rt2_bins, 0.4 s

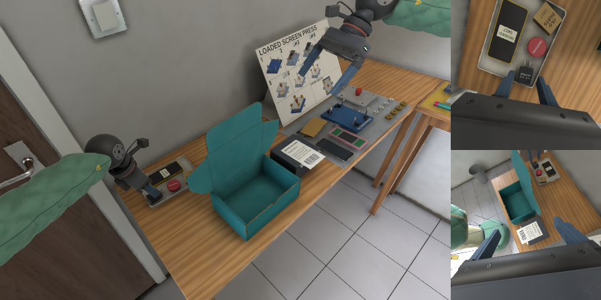R 661 -221 312, 3 64 -77, 100 -6 0, 110. L 801 268 52, 8 -27 -96, -96 -28 0, 46. Base. Camera 247 251 639, 67 -30 -68, -48 -87 -9

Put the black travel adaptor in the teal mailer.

0 128 128 128 128 128 128 0 128 128 111 129 129 131 148 128 128 128
